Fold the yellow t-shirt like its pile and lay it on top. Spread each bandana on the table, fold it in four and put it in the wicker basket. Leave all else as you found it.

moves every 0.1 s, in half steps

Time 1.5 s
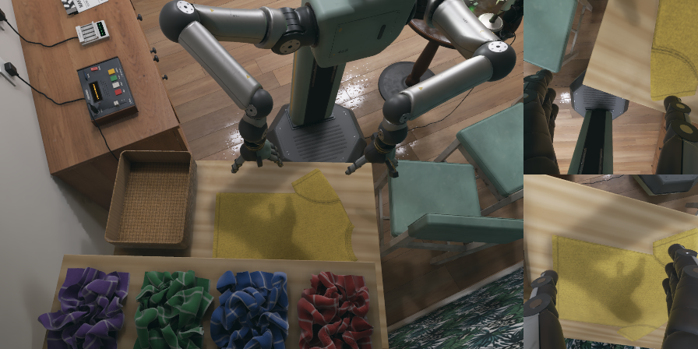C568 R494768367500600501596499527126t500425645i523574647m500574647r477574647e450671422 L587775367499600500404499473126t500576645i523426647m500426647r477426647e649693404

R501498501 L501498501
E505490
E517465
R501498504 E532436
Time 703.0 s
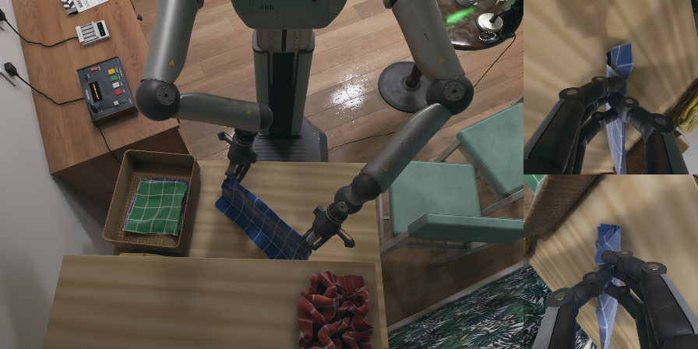C568 R476785365474589464552545573000t500492644i523498645m500508648r477496645e442673367 L537783307465589472430455444000t500508645i523505644m500492649r477504644e609680372

R522528528 L522528528
R522530528 L524530528498500502500
R522530528498500500500 L524530528
R522528528 L522528528
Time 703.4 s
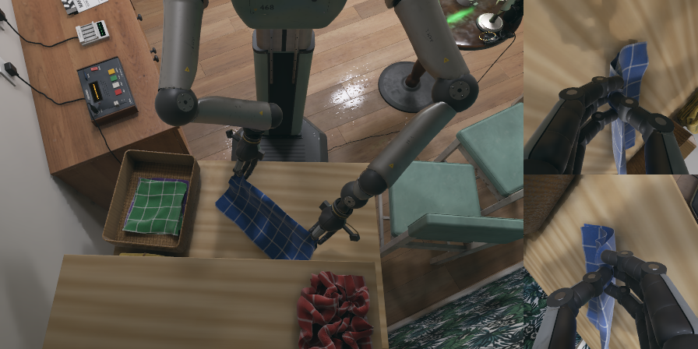C568 R481791371473589463552546572000t500492644i523498645m500508648r477496645e450680368 L542790313464589471431454445000t500508645i523505644m500492649r477504644e615684376

R522528528 L522528528498500502500
R524530526498500502500 L522528528
R524530526 L522528528
R524528528498500500500 L524528528498500502500
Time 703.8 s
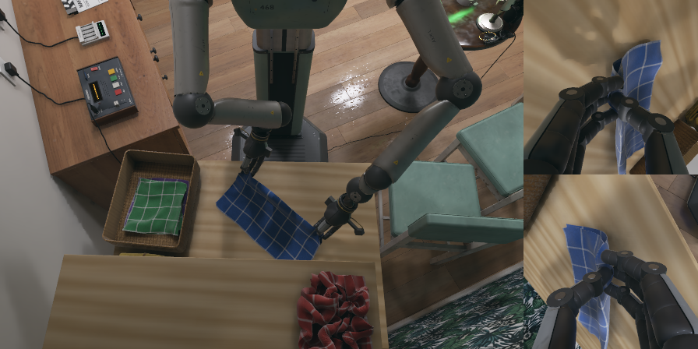C568 R487798376472588462551547572000t500492644i523498645m500508648r477496645e458688371 L548796318463588471431453445000t500508645i523505644m500492649r477504644e619687380

R522528528498500500500 L524530530
R522528528498500502500 L522526528498500502500
R522528528498500502500 L522526528
R522528526 L522526528498500502500
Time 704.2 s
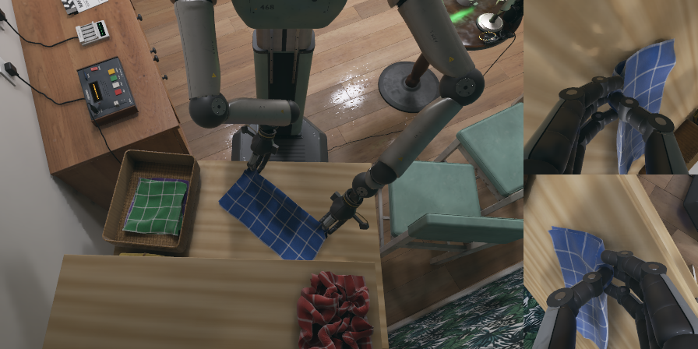C568 R492805382471587461551549571000t500492644i523498645m500508648r477496645e466696375 L553803324462587470432451446000t500508645i523505644m500492649r477505644e623690384

R520526526498500500500 L520526528
R518522524 L518522524
R516520522498500500500 L518518520
R514516518 L514514518
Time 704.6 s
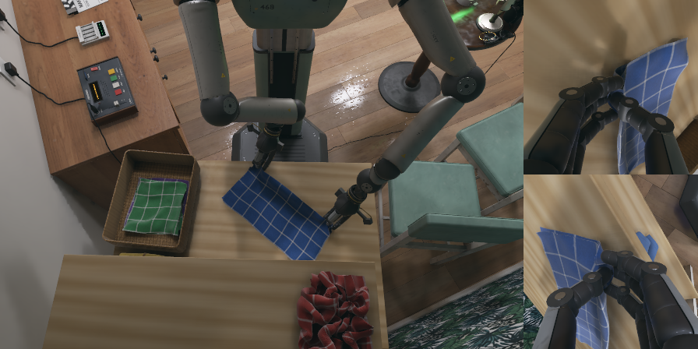C568 R497810387471587460551550570000t500492644i523498645m500508648r477496645e472701379 L558808328461587469432450446000t500508645i523505644m500492649r477505644e626692388

R512512516r500499499 L510510514
R508508512 L508508514
R504506510 L506506510
R502502506 L502502506
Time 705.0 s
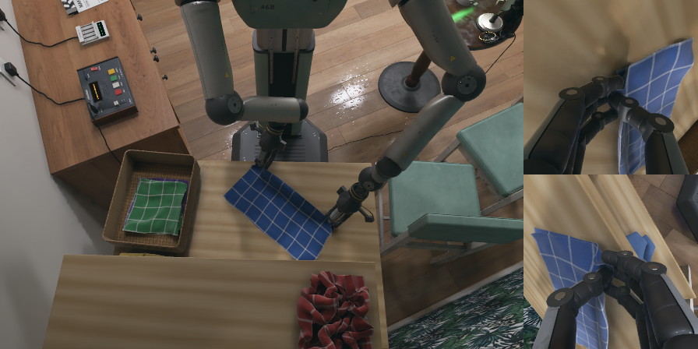C568 R499812389471587460551550570000t500492644i523498645m500508648r477496645e474704381 L559810331461587469432450446000t500508645i523505644m500492649r477505644e627693389

L500500502
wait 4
R498500502
R496500500 L496496500
hold
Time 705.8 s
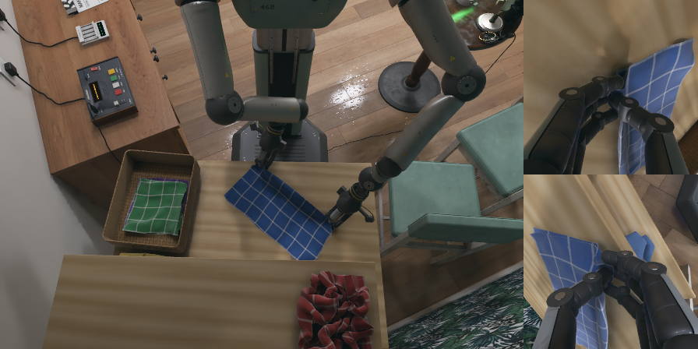C568 R498812388471587460551550570000t500492644i523498645m500508648r477496645e474704381 L559810330461587469432450446000t500508645i523505644m500492649r477505644e627693389

hold
hold
Rt500507496i500502500m500491496r500502500 Lt500491496i500497501m500510496r500498501
R500498504t500494500i500515503m500504499r500516503 Lt500505499i500483503m500496498r500484503
Rt500477501i500528503m500515499r500531503 Lt500522500i500467503m500479498r500468503
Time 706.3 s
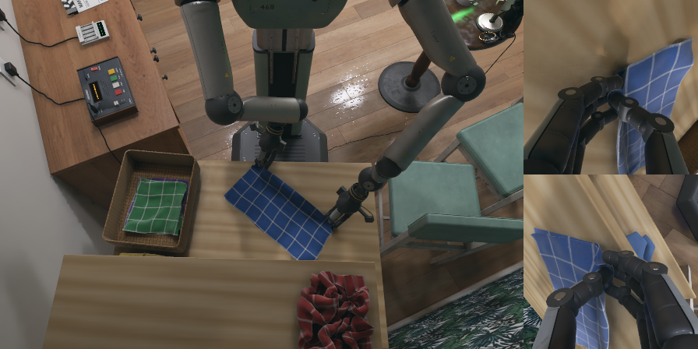C568 R498812388471587460551550570000t500492644i523501645m500509648r477499645e474704381 L559810330461587469432450446000t500508645i523501645m500491649r477502645e627693389

Rt500472501i500532502m500521499r500533502 Lt500529500i500463501m500473498r500467502
Rt500474501i500522500 Lt500526501m500477499
Rt500484500i500517499m500518499r500518499 Lt500516500m500486499r500483499
Rm500517500r500516500 L502502504500500500500i500489500m500488500r500488500
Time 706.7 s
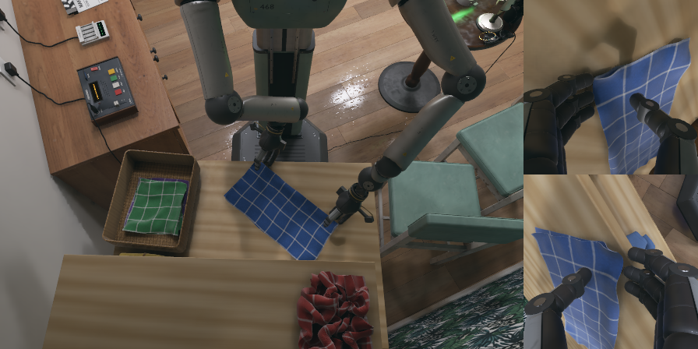C568 R498811388471587459551550570041t500466645i523530647m500524646r477525646e474704381 L559809330461587469432450446045t500534645i523470646m500471646r477472647e627693389

Ri500506500m500518500r500517501 L502504506i500490501m500488500r500489500
Rm500518500r500517501 Li500490501m500489500r500490500
Rm500518501r500517501 Li500491501m500489500r500490500
Rm500518501r500518501 Li500491500m500490500r500490500
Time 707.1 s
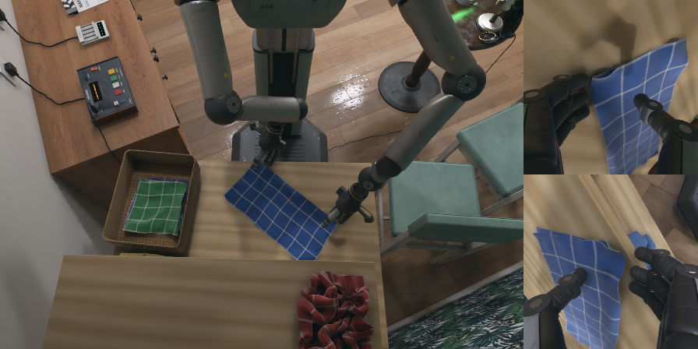C568 R498811388471587459551550570051t500462645i523536647m500531645r477530645e474703381 L558809330460586469432449447054t500537645i523466646m500465646r477466646e627693389

Rm500518502r500519501 Li500491501m500490501
Rm500519502 Li500491501r500491501
R502506508m500519502r500519502 L508508510
R504506512m500520502r500520502 L510508512i500491501
R506504514m500520502 L510506514
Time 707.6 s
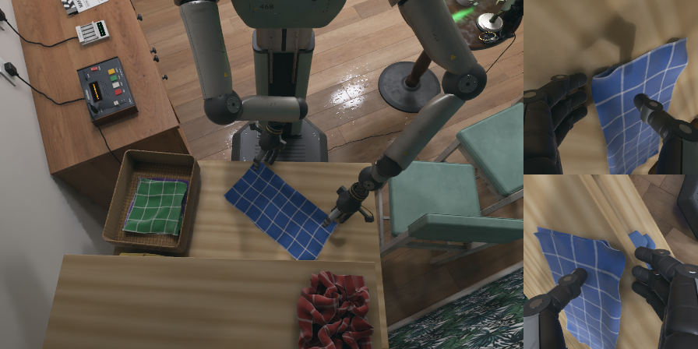C568 R498810388471587459551550570053t500462645i523536647m500533645r477533645e474703381 L559808330461586469432450446056t500538645i523464646m500464646r477464646e628692389

R508502514m500520502r500520502e520498504 L512502516r500493502
R510498516m500519501r500519501e530490502 L512498518
R508492514m500501500r500519501e526488498 L512492516m500494501
R506486514504498500500m500488500e514486494 L510486514502496498500i500497501m500497501r500497501
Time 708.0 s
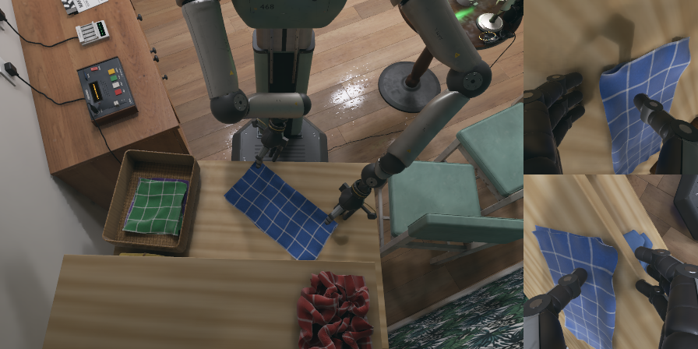C568 R501809391471587460551550570071t500462645i523536647m500551647r477540647e479701381 L562807333461587469432450446062t500537645i523458647m500458647r477459648e630691391

R504482512508496498500m500486500r500513500e496480486 L504480510506490496500i500502501m500503501r500499500
R502476508510494494500m500489500r500494500 L502474506510482490500i500506500m500507500r500505499
R500472506514492492500r500486500 L500470504514476488500i500507499r500506499
R500470506516490490500r500485500 L498468504514474486500m500505499
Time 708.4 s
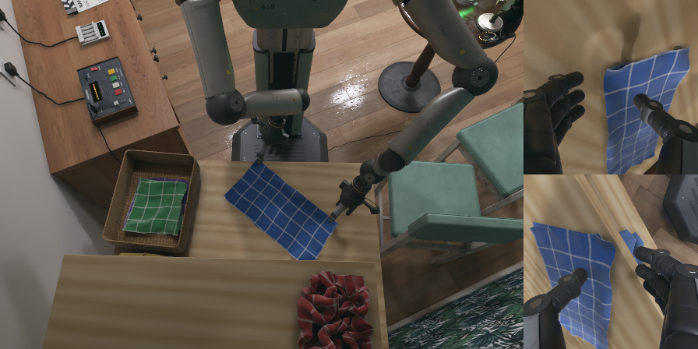C568 R502805392476590464550543575058t500462645i523536647m500538647r477549647e475696376 L563803334468590470436457437059t500537645i523460647m500461647r477460647e631688390

R502472504516488490500 L500470506514476486500
R500476500516486492500 L500476508512474488500
R496482492514484494500 L496482514512472492500r500501500
R492486478514480496500 L492484520512472494500
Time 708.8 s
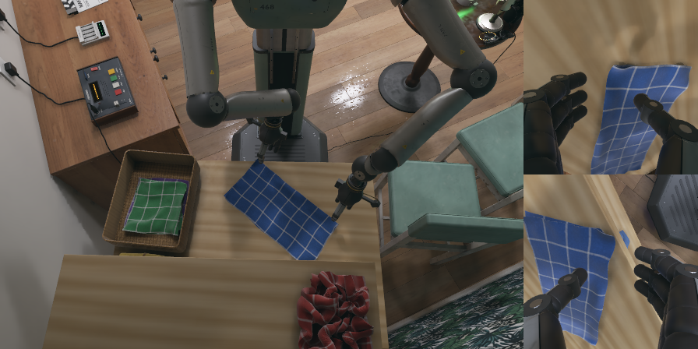C568 R502799392486596474543530585056t500462645i523536647m500536647r477537647e465689371 L563797336483595475449470419056t500537645i523464646m500464646r477463647e629686387

R490486460514476496500e426468485 L488486528512470496500
R485486444512474496500e418468489 L484488534512470496500
R481488430512474496500e426460491 L480488540512470496500
R483488422512474496500e426470499 L476488542512470496500
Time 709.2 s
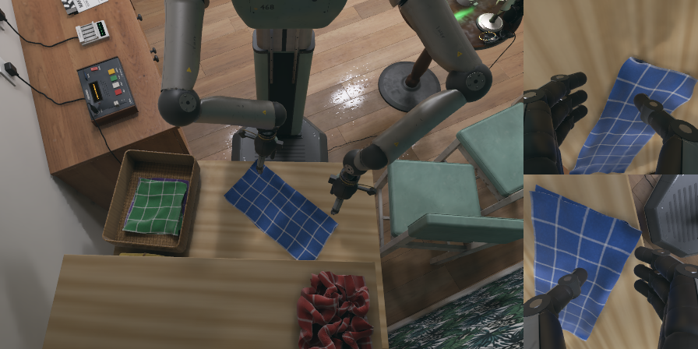C568 R500797382492598481529521593056t500462645i523536647m500536647r477537647e449681368 L561795342490598481466478409056t500537645i523464646m500464646r477464647e626687385

R481490418510474498500e436478503 L477492544512470496500
R481492414510472498500e458470499 L475492542512470496500
R485492418512474496500 L474494536512470496500
R487492424512474496500 L472494528512470496500
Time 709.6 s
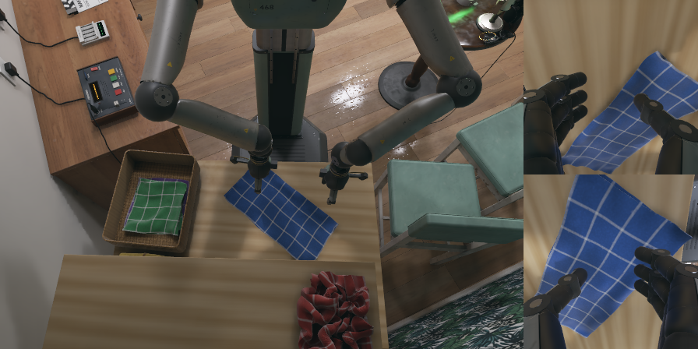C568 R496795363497599488509512599056t500462645i523536647m500536647r477537647e440675368 L556793351496599488487487402056t500537645i523464646m500464646r477464647e621690383

R491494434510472498500 L472496518510468496500e460506478
R493496442508470500500 L470498510508466498500
R497498452506468500500e506504500 L470498504506466500500
R501500456502464500500e510508500 L468500504504464500500
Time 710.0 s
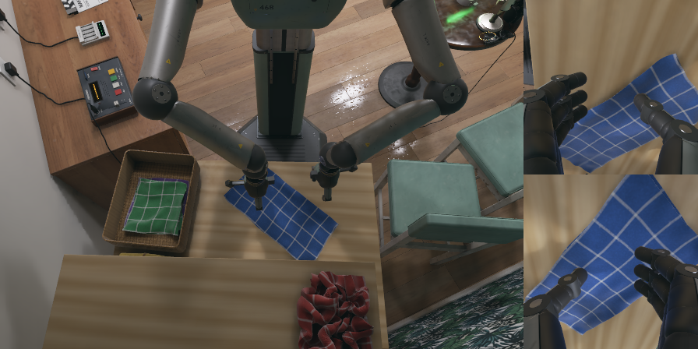C568 R494795349500600495488505599056t500462645i523536647m500536647r477537647e440672367 L550793354500600495512495401056t500537645i523464646m500464646r477464647e613692379

R502502460502462502500e524502496 L464500502502464500500
R504500460502464502500e526504496 L462500502502464500500
R506500460502464502500e522510500 L460502502502464502500
R508502462500464500500 L456502503502464502500
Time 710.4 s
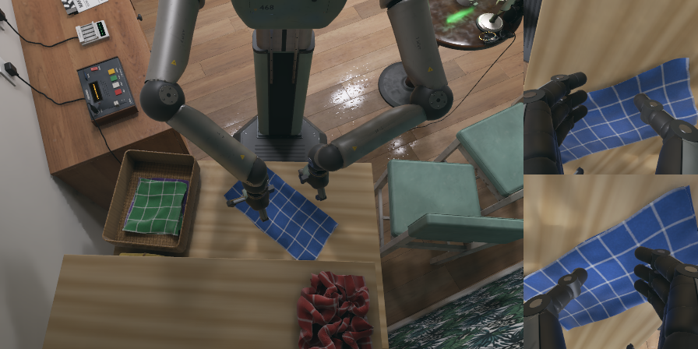C568 R495795339500600498461502592056t500462645i523536647m500536647r477537647e445673367 L542793355501600497539497408056t500537645i523464646m500464646r477464647e605696378

R510504466500464500500 L452502503502464500500
R510504468502462502500 L450506503502462500500e450500485
R510504472502464502500 L454506503500464502500e454496485
R514504474500468502500 L456504501500468502500
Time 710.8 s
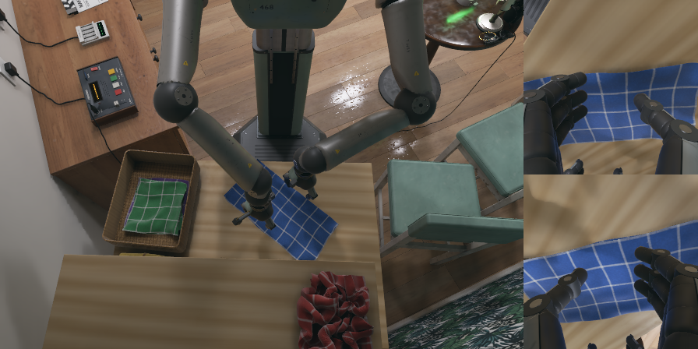C568 R497796331500600499434501575056t500462645i523536647m500536647r477537647e453673366 L530795355500600499566499425056t500537645i523464646m500464646r477464647e595697375

R512504482500474502500e532514502 L464504502502474500500
R510502490500482500500e518518504 L472502502500482500500
R504502494500490500500e514514504 L482502502500490500500
R500500498500496500500 L492500502500496500500
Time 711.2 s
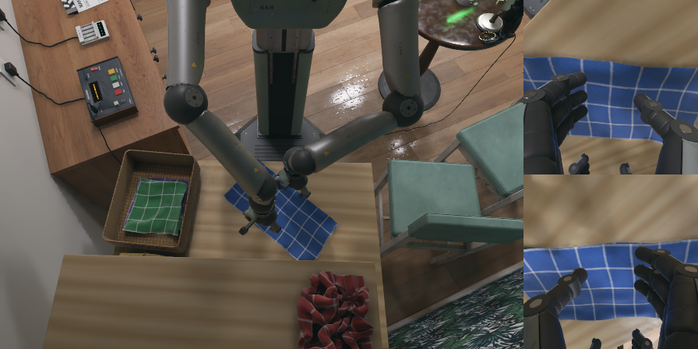C568 R500798327500600500423500564056t500462645i523536647m500536647r477537647e457675366 L524796355500600500576500436056t500537645i523464646m500464646r477464647e589699375

hold
hold
hold
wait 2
L502500502
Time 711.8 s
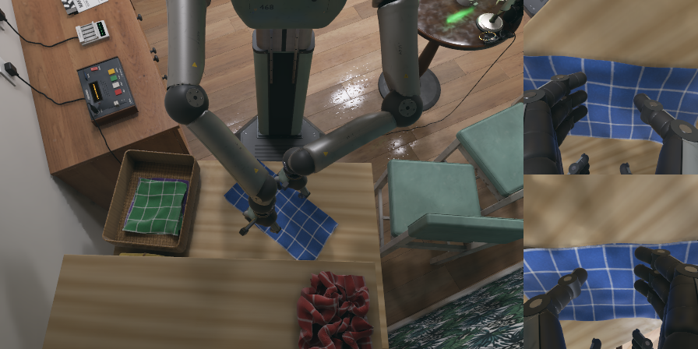C568 R500798327500600500423500564056t500462645i523536647m500536647r477537647e457675366 L524796355500600500577500436056t500537645i523464646m500464646r477464647e589699375

hold
hold
hold
R504504504500498500500 L502504502500498500500
R508512504 L502512504
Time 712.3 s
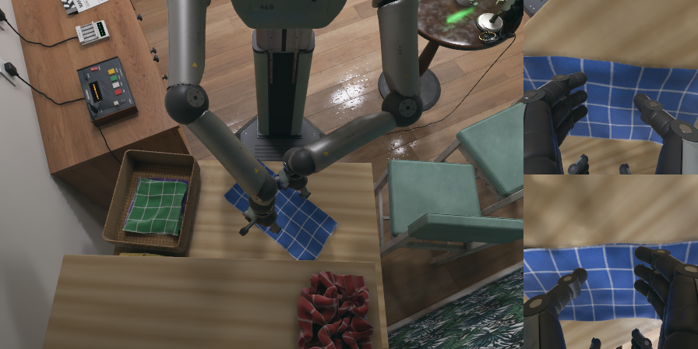C568 R500798327500600500423500564056t500462645i523536647m500536647r477537647e458676366 L524797355500600500577500436056t500537645i523464646m500464646r477464647e589699375

R510522504500496502500 L504522506500498502500
R512528506502496502500 L506528506502496502500
R512530504502496502500 L508532506502494502500
R510530504500496502500 L504532506500496502500
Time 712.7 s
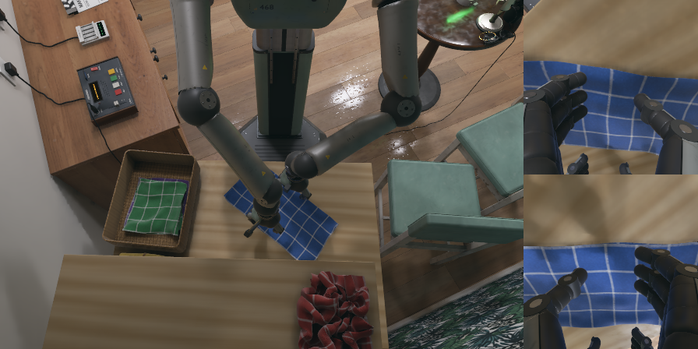C568 R502803328499600501421498562056t500462645i523536647m500536647r477537647e464681368 L525802356499600501579501438056t500537645i523464646m500464646r477464647e589702377

R504530502e524540518 L502530504500498502500
R500528502 L498528502
R498528504 L498526502
R498524502 L500522502
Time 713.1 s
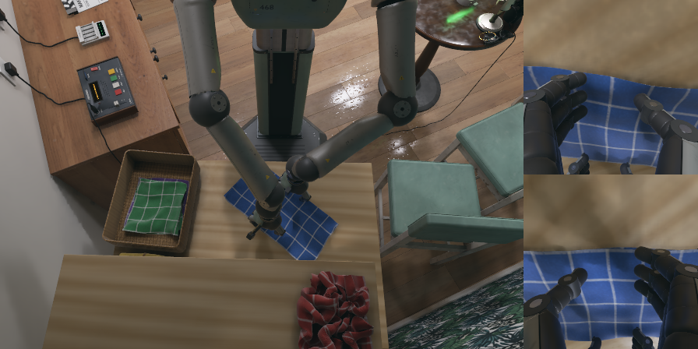C568 R503810328498600501421498561056t500462645i523536647m500536647r477537647e469688371 L525809356498600502579502439056t500537645i523464646m500464646r477464647e588705379

R498516500 L502518502
R500510502 L500512502
R500504502
hold
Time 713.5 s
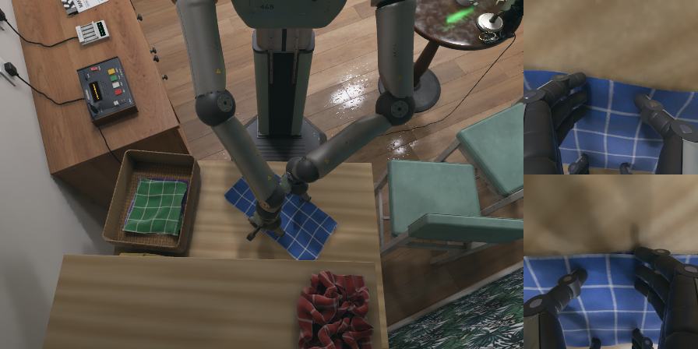C568 R503814328498600501421498561056t500462645i523536647m500536647r477537647e472690373 L525812356498600501580502439056t500538645i523464646m500464646r477464647e587706380

R498502504500498500500m500500499
Rr500499499
Rm500500499r500499499
Rt500501500i500499500m500499500r500498500 Lt500499500i500501500m500501500r500501500
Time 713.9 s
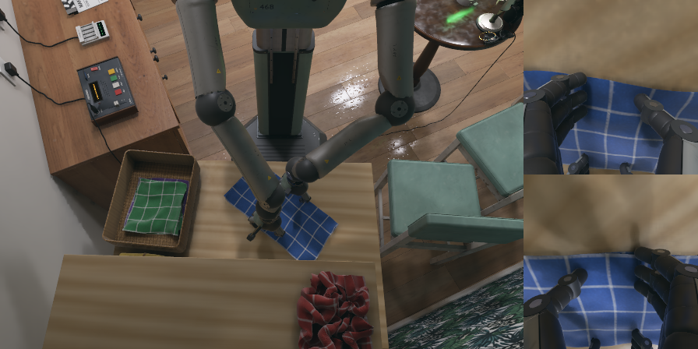C568 R503814328498600501420498560056t500462645i523536647m500536646r477536647e471690373 L525812356499600501580502439056t500538645i523464646m500464646r477464647e587706380

Rt500504500i500495500m500495500r500496500 Lt500495500i500504500m500504500r500505500
Rt500505500r500495500 Li500505500m500505500
Ri500495500 Li500505500m500505500r500505500
Rt500505500i500495500m500495500r500495500 Lt500495500i500505500m500505500r500505500
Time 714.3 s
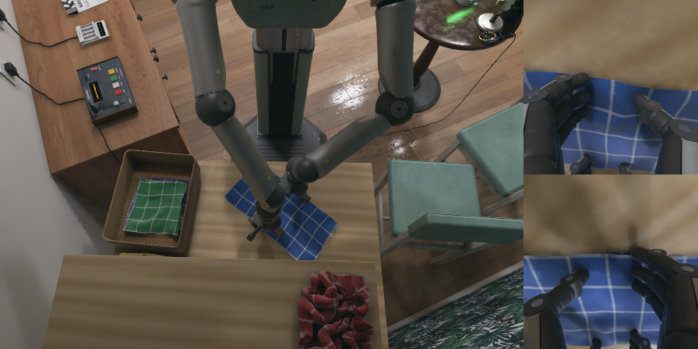C568 R503814328498600501420498560050t500465645i523532647m500533646r477533646e471690373 L525812356499600501580502439050t500535645i523468647m500468647r477467647e587706380

Rt500505500i500495500r500495500 Lt500495500i500505500m500505500r500505500
Rt500505500i500495500m500496500 Lt500495500i500505500m500505500r500506500
Rt500505500i500494500m500496500r500495500 Lt500495500i500505500m500505500r500506500
Rt500505500i500494500m500496500r500495500 Lt500495500i500505500m500505500r500506500
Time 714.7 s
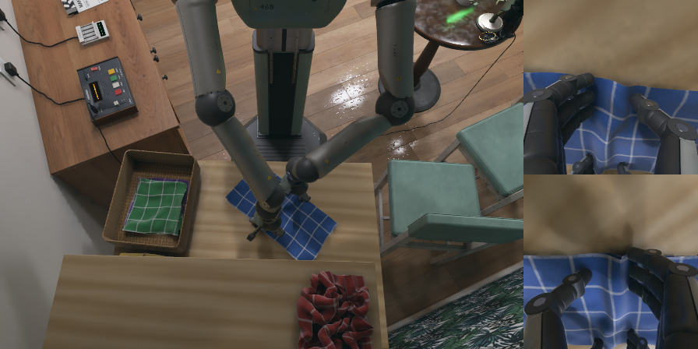C568 R503814328499600501420498560042t500468645i523527647m500529646r477528646e471690373 L525812356499600501580502439041t500532645i523473647m500473647r477473647e587706380

Rt500505500i500494500m500496500 Lt500495500i500505500m500505500r500506500
Rt500505500i500494500m500496500r500495500 Lt500495500i500505500m500505500r500506500
Rt500506500i500494500m500496501 Lt500495500i500505500m500505500r500506500
Ri500494500m500496501r500496501 Lt500495500i500505500m500505500r500506500
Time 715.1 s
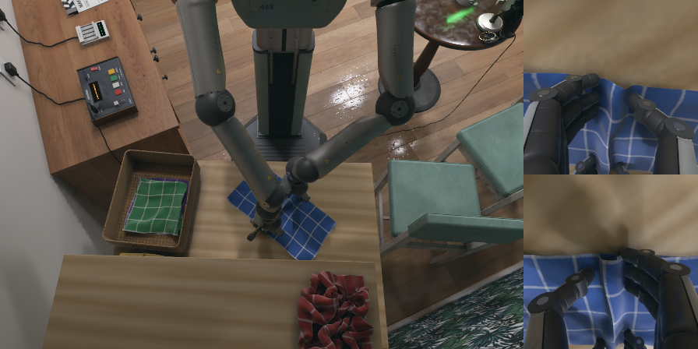C568 R503814328499600501420498560034t500472645i523520647m500524646r477524646e471690373 L525812356499600501580502439032t500528645i523479647m500479647r477479647e587706380

Rt500506500i500494500m500496500r500495500 Lt500495500i500505500m500505500r500506500
Rt500506500i500494500m500495500r500495500 Lt500495500i500505500m500505500r500506500
Rt500506500i500494500m500495500r500494500 Lt500495500i500505500m500505500r500506499
Rt500506500i500494500m500495500r500495500 Lt500495500i500505500m500505500r500506499
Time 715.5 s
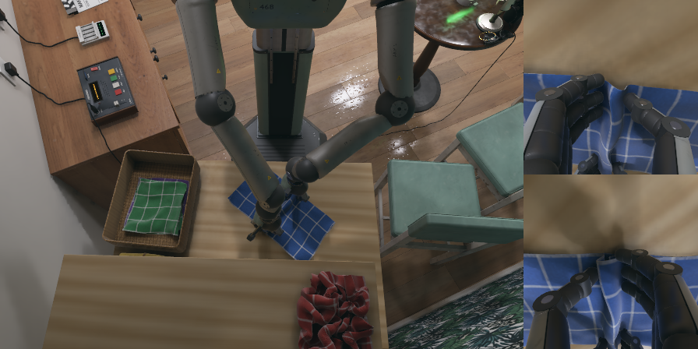C568 R503814328498600501420498560025t500477645i523514647m500520646r477520647e471690373 L525812356498600501579502439023t500524645i523484647m500484647r477484647e587706380

R498502504t500506500i500494500m500495500r500495500 Lt500495500i500505500m500505500r500506500
Rt500506500i500494500m500495500r500495500 Lt500495500i500505500m500505500r500505500
Rt500506500i500494500m500495500r500495500 Lt500495500i500505500m500505500r500505500
Rt500506499i500493499m500495500r500495500 Lt500495500i500505500m500505500r500506500
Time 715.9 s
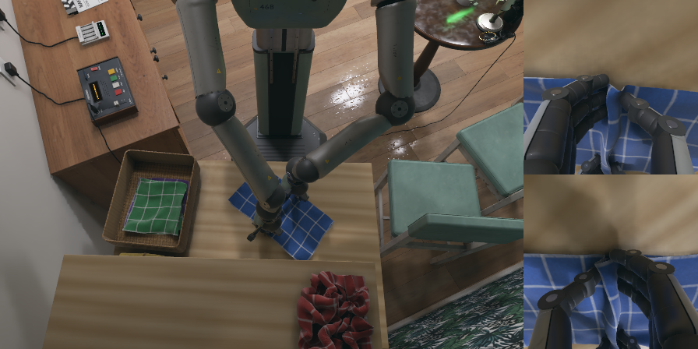C568 R503814328499600501420498560015t500482646i523507647m500515647r477514647e472690373 L525812356498600501580502439012t500519645i523490647m500489647r477491647e587706380

Rt500507499i500493499m500495500r500494500 Lt500495500i500505500m500506500r500505500
Rt500507499m500495500r500494500 Lt500495500i500505500m500506500r500505500
Rm500494500r500494500 Lt500495500i500505500m500506500r500506500
Rt500502499m500494499r500493499 Lt500495500i500505500m500506500
